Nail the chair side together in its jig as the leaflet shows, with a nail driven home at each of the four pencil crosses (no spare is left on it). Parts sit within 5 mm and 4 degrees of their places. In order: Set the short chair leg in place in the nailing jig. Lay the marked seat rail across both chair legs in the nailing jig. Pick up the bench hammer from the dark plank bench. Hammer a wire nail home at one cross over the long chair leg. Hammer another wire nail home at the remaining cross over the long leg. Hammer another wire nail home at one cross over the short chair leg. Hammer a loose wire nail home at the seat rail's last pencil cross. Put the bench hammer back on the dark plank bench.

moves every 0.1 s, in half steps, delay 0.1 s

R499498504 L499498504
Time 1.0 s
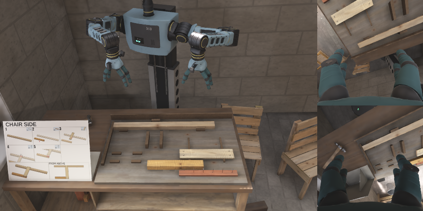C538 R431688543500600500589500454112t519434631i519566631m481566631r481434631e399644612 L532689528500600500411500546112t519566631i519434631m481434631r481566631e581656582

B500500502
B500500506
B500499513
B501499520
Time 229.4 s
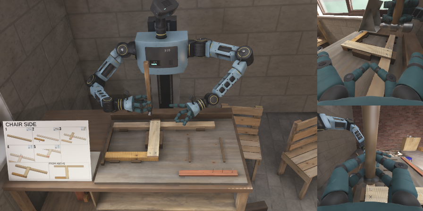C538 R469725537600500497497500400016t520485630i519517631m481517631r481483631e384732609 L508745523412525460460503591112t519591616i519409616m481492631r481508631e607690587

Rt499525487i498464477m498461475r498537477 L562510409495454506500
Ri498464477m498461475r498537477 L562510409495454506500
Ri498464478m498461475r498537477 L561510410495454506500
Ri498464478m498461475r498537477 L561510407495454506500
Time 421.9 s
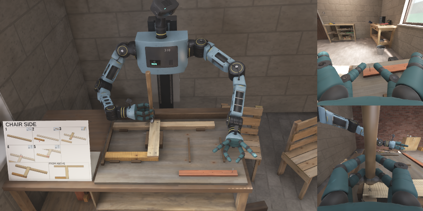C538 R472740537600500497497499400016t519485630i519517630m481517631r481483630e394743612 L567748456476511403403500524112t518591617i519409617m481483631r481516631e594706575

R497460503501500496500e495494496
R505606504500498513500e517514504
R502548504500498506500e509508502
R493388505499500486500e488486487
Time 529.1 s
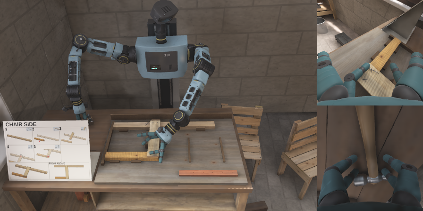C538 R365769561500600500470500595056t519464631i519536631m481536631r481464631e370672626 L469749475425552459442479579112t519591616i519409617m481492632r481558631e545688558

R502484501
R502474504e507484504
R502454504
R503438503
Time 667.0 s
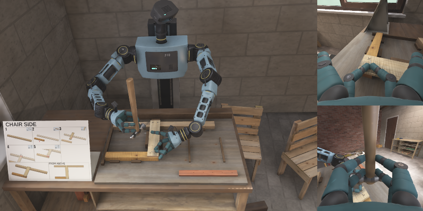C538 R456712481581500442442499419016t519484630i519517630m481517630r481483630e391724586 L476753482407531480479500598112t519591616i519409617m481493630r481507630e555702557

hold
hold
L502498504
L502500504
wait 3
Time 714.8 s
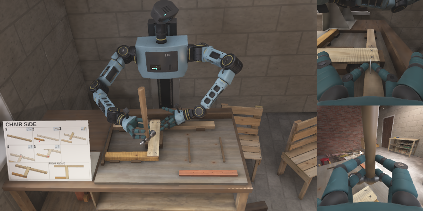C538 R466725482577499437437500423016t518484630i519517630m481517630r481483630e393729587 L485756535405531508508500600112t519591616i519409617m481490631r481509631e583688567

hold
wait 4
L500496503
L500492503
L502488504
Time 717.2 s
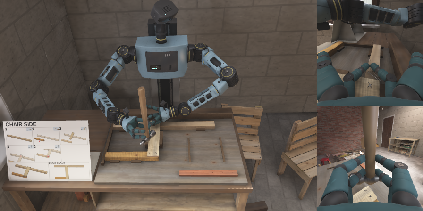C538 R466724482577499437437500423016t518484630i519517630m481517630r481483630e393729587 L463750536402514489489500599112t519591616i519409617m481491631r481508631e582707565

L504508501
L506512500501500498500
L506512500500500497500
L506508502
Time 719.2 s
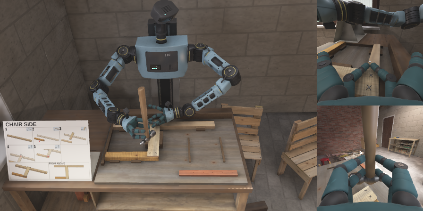C538 R466725482577499437437500423016t518484630i519517630m481517630r481483630e393729587 L469751536401511489489500599112t519591616i519409617m481491631r481508631e585707568

L500494503
L500490503
L499486502
L500482500
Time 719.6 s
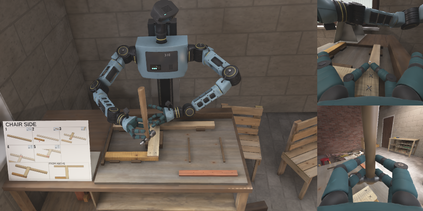C538 R466725482577499437437500423016t518484630i519517630m481517630r481483630e393729587 L469750536401510489489500599112t519591616i519409617m481491631r481508631e586707568

L503478497500498500500
L505480497
L507484495500498500500
L504490498500498500500
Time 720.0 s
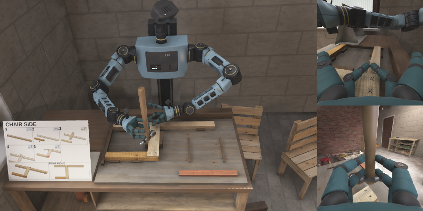C538 R466725482577499437437500423016t518484630i519517630m481517630r481483630e393729587 L470747535401510488488500599112t519591616i519409617m481491631r481508631e586705568

hold
hold
hold
L507498498
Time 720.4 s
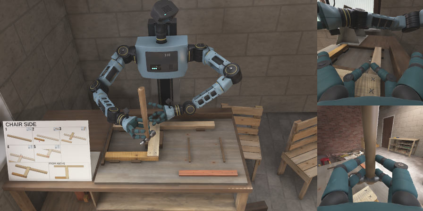C538 R466725482577499437437500423016t518484630i519517630m481517630r481483630e393729587 L470746535401510488487500599112t519591616i519409617m481491631r481508631e587704568

L516496493499498502500
L528492482499494502500
L539490470499492504500
L543492447499490504500
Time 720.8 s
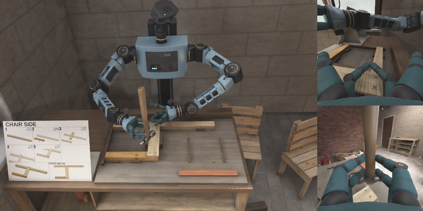C538 R466725482577499437437500423016t518484630i519517630m481517630r481483630e393729587 L473745532402510485485500599112t519591616i519409617m481491631r481508631e588704569

L541496424499490504500
L538498406499488504500
L535498398499488504500
L534498395499486504500
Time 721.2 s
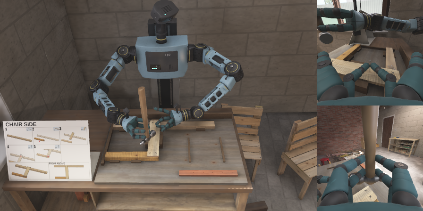C538 R466725482577499436436500423016t518484630i519517630m481517630r481483630e393729587 L481744518402507479479500598112t519591616i519409617m481491631r481508631e588702569

L534498392498486506500
L533498394498486506500
L530500397498486506500
L511502410498488506500
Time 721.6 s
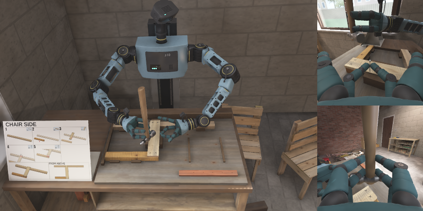C538 R466725482577499436436500423016t518484630i519517630m481517630r481483630e393729587 L487744499404503472472500596112t519591616i519409617m481491631r481508631e583703566

L489502427498488506500
L460506448498492509500
L443508465498494509500
L436508477496494507500
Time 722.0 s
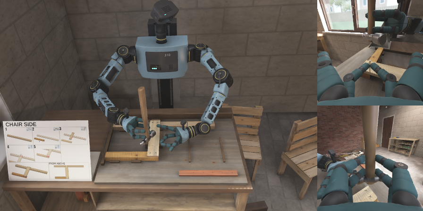C538 R466725482577499436436500423016t518484630i519517630m481517630r481483630e393729587 L483746485405498468468500595112t519591616i519409617m481491631r481508631e569709561

L438508481496496507500
Rt501525487i499464478m499462475r499537477 L446506486
L458504490
L471502494
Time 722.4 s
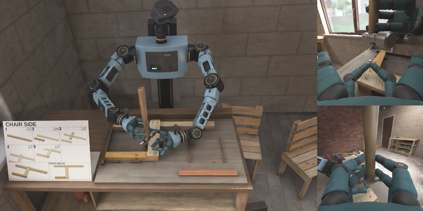C538 R466725482577499436436500423016t518484630i519517630m481517630r481483630e393729587 L474747481406495467467500594112t519591616i519409617m481491631r481508631e560713559

L481502497500498500500
hold
hold
hold
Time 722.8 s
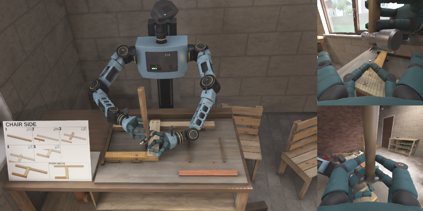C538 R466725482577499437437500423016t519484630i519517630m481517630r481483630e393729587 L470747480406495466466500594112t519591616i519409617m481491631r481508631e555715559

hold
L502500504
L502504504499500502500
L500506506499500504500
L500508506
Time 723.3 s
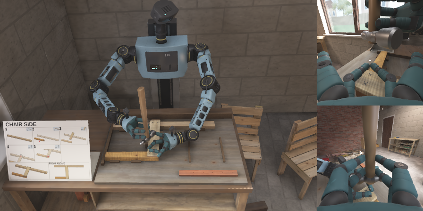C538 R466725482577499437437500423016t519484630i519517630m481517630r481483630e393729587 L470748480406494466466500594112t519591616i519409617m481491631r481508631e555715559

L502506504
L502504504
L502502504
hold
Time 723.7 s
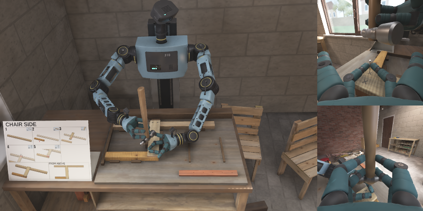C538 R466725482577499437437500423016t519484630i519517630m481517630r481483630e393729587 L470750480406493466466500594112t519591616i519409617m481491631r481508631e554717560

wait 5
L500496506
hold
hold
hold
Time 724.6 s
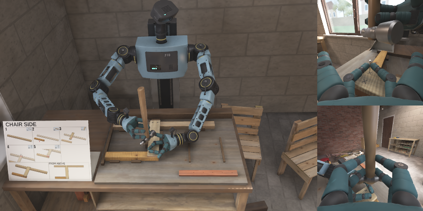C538 R466725482577499437437500423016t519484630i519517630m481517630r481483630e393729587 L470750481406493466466500594112t519591616i519409617m481491631r481508631e554717560

R504500501
R506504500 L502498504
R510510498500502500500
R510514495
R510514495 L502498504
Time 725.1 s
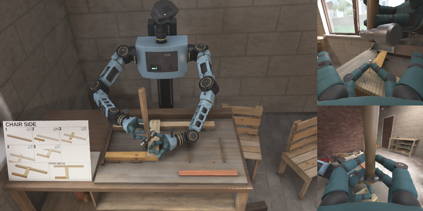C538 R467726481577499436436500423016t519484630i519517630m481517630r481483630e394730587 L470750480406493466466500594112t519591616i519409617m481491631r481508631e554717560

R508510497
R506504500
hold
hold
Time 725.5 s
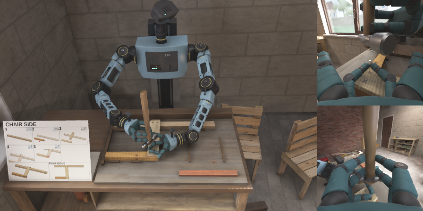C538 R469728480577499436436500423016t519484630i519517630m481517630r481483630e396732586 L470750480406493466466500594112t519591616i519409617m481491631r481508631e554717560

hold
R502496504
R502506504
R499554502
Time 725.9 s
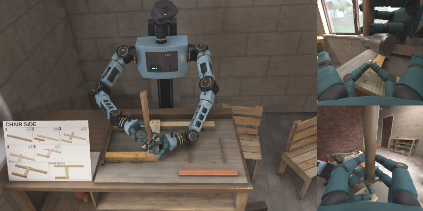C538 R469728480577499436436500423016t519484630i519517630m481517630r481483630e396732586 L470750480406493466466500594112t519591616i519409617m481491631r481508631e554717560

R498590499
R498536496502500501500
R498446496
R497428497 Lm500501500
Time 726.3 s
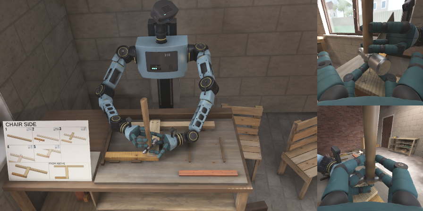C538 R468737479577500436436500423016t519484630i519517630m481517630r481483630e399735587 L471750481406493466466500594112t519591616i519409617m481491631r481508631e554717560

Lm500502500
Lm500501500
R500490503
R500494503
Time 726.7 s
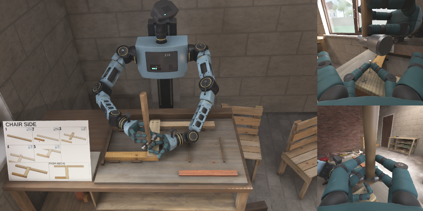C538 R468729479577500436436500423016t519484630i519517630m481517630r481483630e397732586 L470750480406493466466500594112t519591616i519409617m481492631r481508631e554717560

Lm500492500r500507500
Lm500494499r500506499
Lm500493499r500506499
Lm500495500r500505500
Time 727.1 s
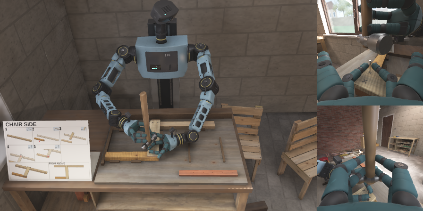C538 R468729479577500436436500423016t519484630i519517630m481517630r481483630e397732586 L470750480406493466466500594112t519591616i519409617m481487631r481512631e554717560

Lm500497501
hold
hold
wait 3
L506496505
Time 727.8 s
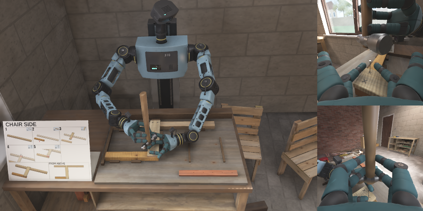C538 R468729479577500436436500423016t519484630i519517630m481517630r481483630e397732586 L470750480406493466466500594112t519591616i519409617m481483632r481517631e554717560

L512496508
L521498510
L528498513
L537496518
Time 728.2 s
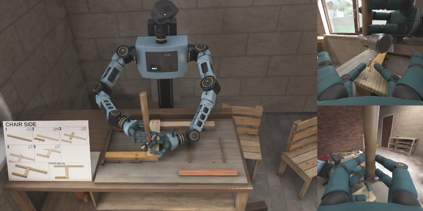C538 R468729479577500436436500423016t519484630i519517630m481517630r481483630e397732586 L473750481406493466466500594112t519591616i519409617m481483632r481517631e557717560

R502494504498498499500 L546492521
R503488505498494499500 L553492524
R502484507500490500500 L560490525501500496500
R502484507500490500500 L564488526505500488500
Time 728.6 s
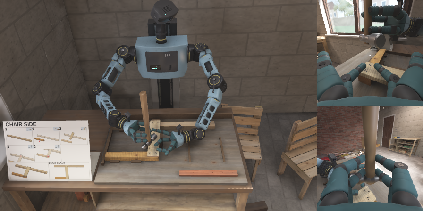C538 R468728479578500438438500422016t519484630i519517630m481517630r481483630e398732586 L481749484406493465465500594112t519591616i519409617m481483632r481517631e565715561

R503486505500492500500 L564488526506500481500
L556490524506502481500e548446512
R502494504 L543492518505502485500
L524494512
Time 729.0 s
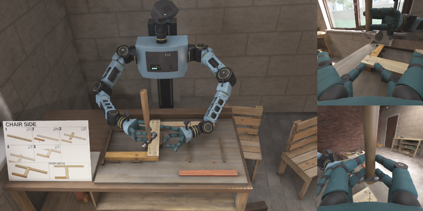C538 R469726480581500441441500419016t519484630i519517630m481517630r481483630e398731585 L492748489406504465465500594112t519591616i519409617m481483632r481517631e578705564

L510498506501500496500
L502498504501500498500
hold
hold
hold
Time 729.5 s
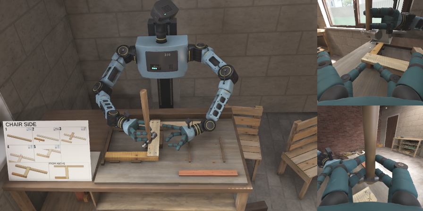C538 R468726480581500441441500419016t519484630i519517630m481517630r481483630e398731585 L494748489406506465465500594112t519591616i519409617m481483632r481517631e580703564

hold
hold
L499498502
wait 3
R495444506494498492500e494488495
R493424508489498485500e497492495
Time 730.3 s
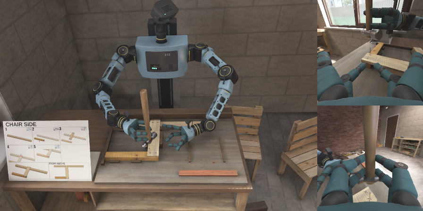C538 R468726480581500441441500419016t519484630i519517630m481517630r481483630e398731585 L493748489406506465465500594112t519591616i519409617m481483632r481517631e579703564

R497544503498498499500e519526503 L500498503
R504674498510500513500e547554506
R503576500503500505500e520524504
R498400506492500491500e484474494
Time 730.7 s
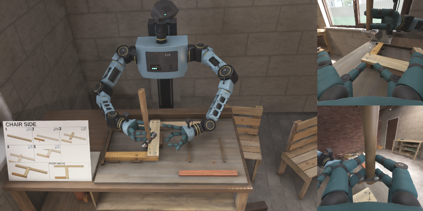C538 R468732480581499442442500419016t519484630i519517630m481517630r481483630e400734585 L493747489406506465465500594112t519591616i519409617m481483632r481517631e579704564

R499456507497500497500e491488498
R503608505507500511500e531528500
R502554504505500504500e517518502
R496394505493500489500e482472493
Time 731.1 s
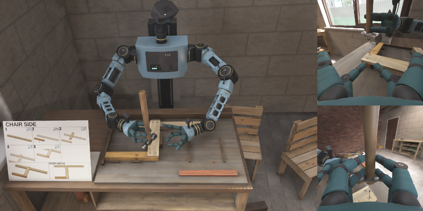C538 R468734480581499442442499419016t519484630i519517630m481517630r481483630e401734585 L493747489406506465465500594112t519591616i519409617m481483632r481517631e579704564

R497454503498500496500e491488498
R505604504507500511500e528524501
R502548504503500503500e514516502
R498390506492500488500e482472493
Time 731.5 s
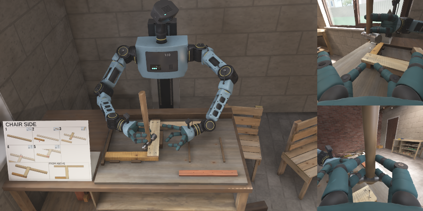C538 R468738480581500442442499419016t519484630i519517630m481517630r481483630e402736585 L493747489406506465465500594112t519591616i519409617m481483632r481517631e579704564

R499454504498500496500e491488498
R505604504507500511500e528524501
R502550504503500505500e514516502
R498390506492500488500e482472493
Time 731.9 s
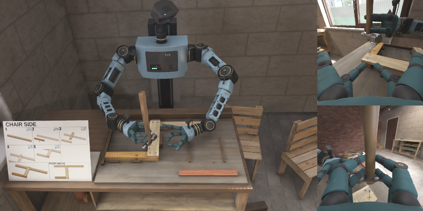C538 R468734480581499442442500419016t519484630i519517630m481517630r481483630e401735585 L493747489406506465465500594112t519591616i519409617m481483632r481517631e579704564

R499454504498500496500e493488496
R505604504507500511500e530524499
R502550504503500505500e514516502
R496390505492500488500e482472493
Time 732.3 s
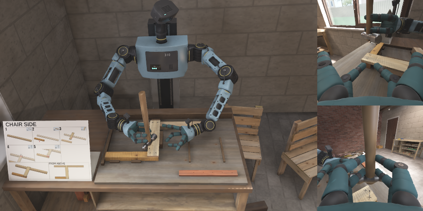C538 R468738480581500442442500419016t519484630i519517630m481517630r481483630e402736586 L493747489406506465465500594112t519591616i519409617m481483632r481517631e579704564

R497454503497500495500e491488495
R505604504507500511500
R502550504503500505500
R498390506493500489500e482472493
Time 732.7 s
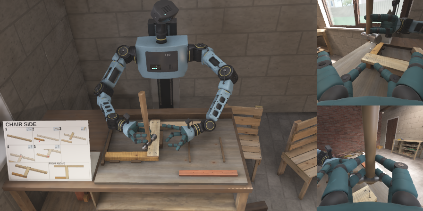C538 R468734480581499442442499419016t519484630i519517630m481517630r481483630e401735585 L493747489406506465465500594112t519591616i519409617m481483632r481517631e579704564

R499454504498500496500e491488495
R505604504507500511500e528524501
R502550504502500504500e514514502
R495388506492500488500e482472493
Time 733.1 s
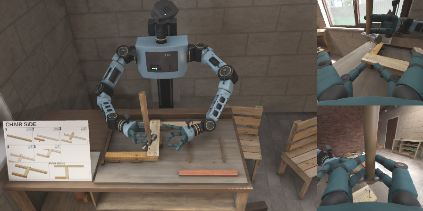C538 R468735480581499442442499419016t519484630i519517630m481517630r481483630e401735585 L493747489406506465465500594112t519591616i519409617m481483632r481517631e579704564

R499454504498500496500e493488496
R505604504507500511500e530524499
R502550504503500505500e513514500
R496390505492500488500e482472493
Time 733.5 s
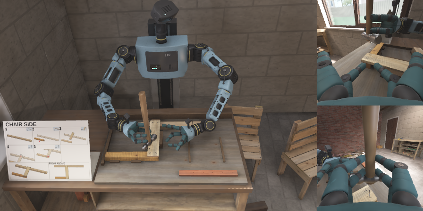C538 R468735480581499442442499419016t519484630i519517630m481517630r481483630e401735585 L493747489406506465465500594112t519591616i519409617m481483632r481517631e579704564

R499454504498500496500e493490496
R505604504508500509500e531526500
R502550504503500505500e516516500
R496390505492500488500e481472492
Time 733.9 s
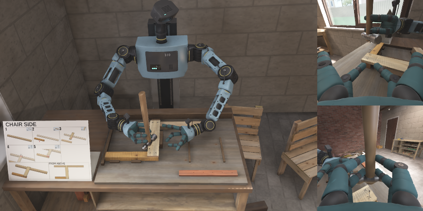C538 R468738480581500442442500419016t519484630i519517630m481517630r481483630e402736586 L493747489406506465465500594112t519591616i519409617m481483632r481517631e579704564

R499454504495500496500e491488495
R505604504507498511500e530524499
R502548504503500505500e516514500
R496390507493500489500e482474493
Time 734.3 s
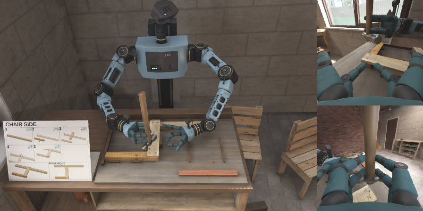C538 R468735480581499442442499419016t519484630i519517630m481517630r481483630e401735585 L493747489406506465465500594112t519591616i519409617m481483632r481517631e579704564

R499454504498500496500e491488498
R505606504508500509500e530524499
R502550504503500503500e514514499
R496388507492500488500
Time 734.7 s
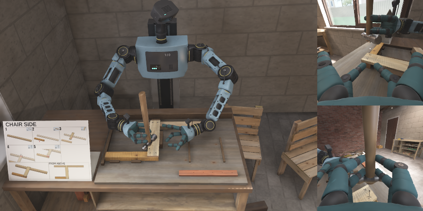C538 R468735480581499442442499419016t519484630i519517630m481517630r481483630e401735585 L493747489406506465465500594112t519591616i519409617m481483632r481517631e579704564

R499454504497500497500
R505604504507500511500
R502550504503500505500e514514499
R498390506493500489500e478468492
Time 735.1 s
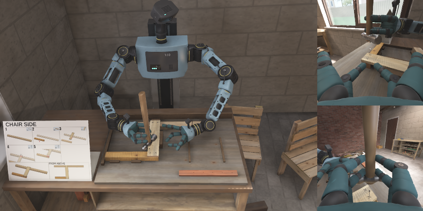C538 R468739480581500442442499419016t519485630i519517630m481517630r481483630e403737586 L493747489406506465465500594112t519591616i519409617m481483632r481517631e579704564

R497454503498500496500e488484495
R505606504508498509500e530522499
R502550504503500503500e516514500
R496372507492500488500e478466492
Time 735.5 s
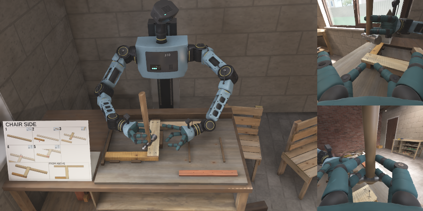C538 R468739480581500442442500419016t519485630i519517630m481517630r481483630e402736585 L493747489406506465465500594112t519591616i519409617m481483632r481517631e579704564

R496358507494500492500e467454490
R502456507503500505500e485472490
R505530504507500511500e502494494
R503528500e507500495
